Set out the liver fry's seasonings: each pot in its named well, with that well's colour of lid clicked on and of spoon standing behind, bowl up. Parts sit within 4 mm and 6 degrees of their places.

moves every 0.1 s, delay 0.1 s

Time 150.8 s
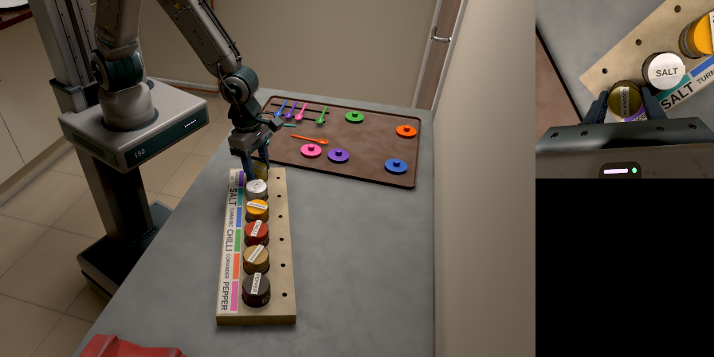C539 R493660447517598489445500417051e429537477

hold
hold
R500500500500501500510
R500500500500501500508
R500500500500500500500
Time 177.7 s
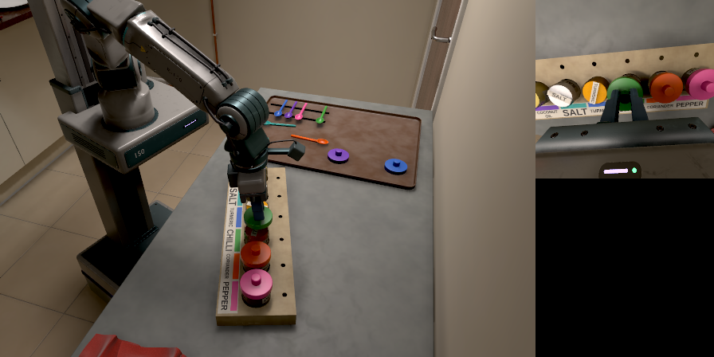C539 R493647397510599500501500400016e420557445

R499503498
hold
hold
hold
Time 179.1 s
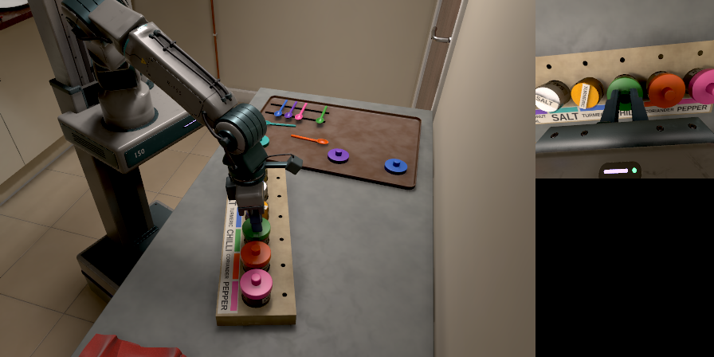C539 R493652396511599499501499400016e421560443

hold
hold
R500506500
R500501500501500500514e497502498
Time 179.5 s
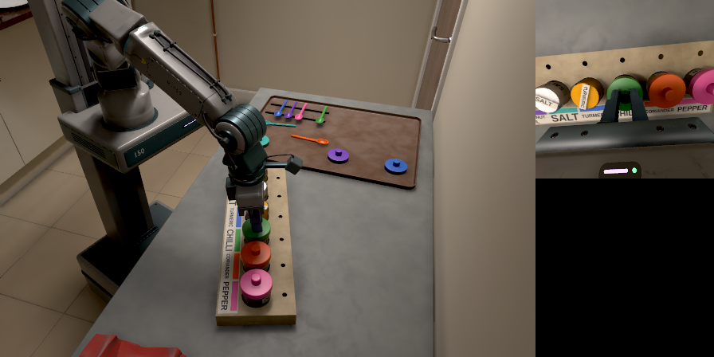C539 R493652396511599499501499400016e421560443

R500500500e497501498
Re498500499
hold
R500498500
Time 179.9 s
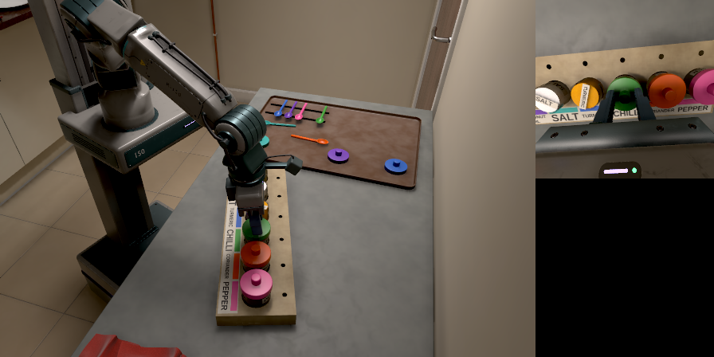C539 R493652396511599500501500400030e420560442

R501490501
R505483504
R521481516500501499500
R538486528500502497503
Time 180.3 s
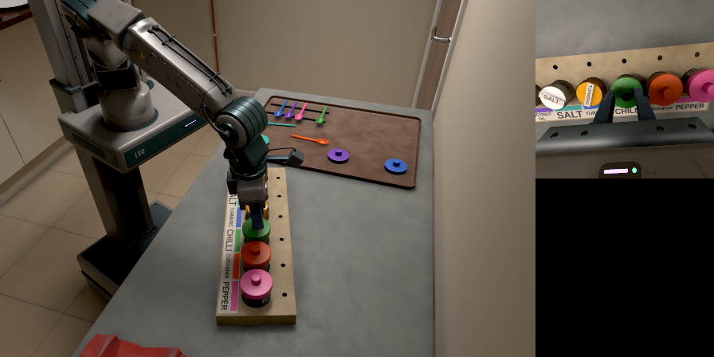C539 R496647398511599500500500400030e421558444

R551492538500503495500
R555498542500504494500
R556502543500505493500e527502512
R557504543499505492500e527504512
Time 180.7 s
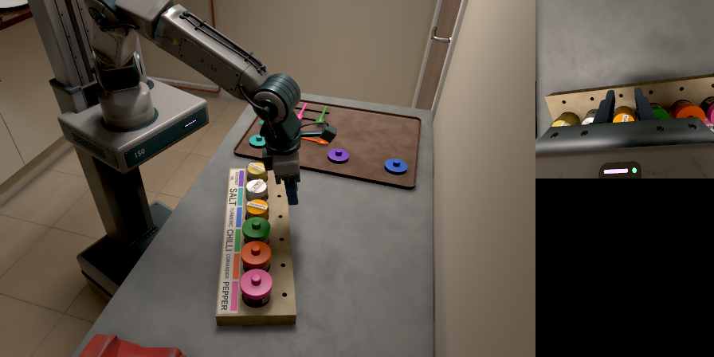C539 R517645414519598499495500400033e432557450

R557504543499505492500
R557504543499505491500
R557504543499506491500
R556504543499506491500
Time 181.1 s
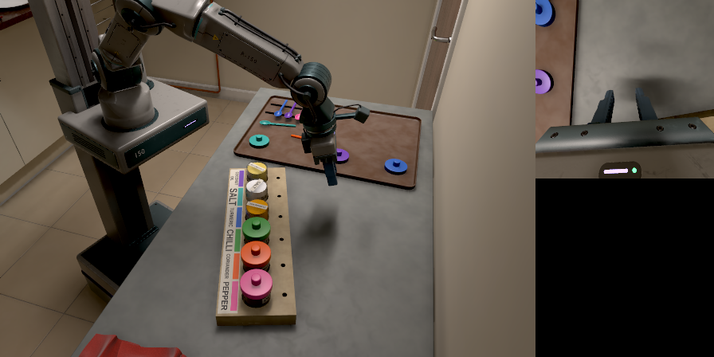C539 R541647432530595496487500401033e444560457

R556504543499505491500
R557505543498505491500
R557506542498505492500
R556508543499505493500
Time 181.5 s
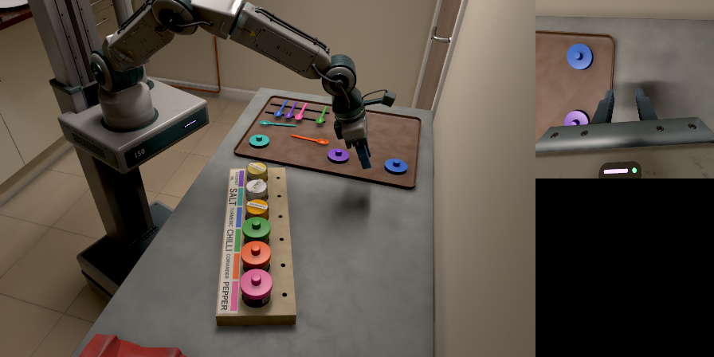C539 R561649447540592492481500402033e455563465

R554512541499504494500
R550516537498503495500e535532527
R536518527499502496500
R520518515
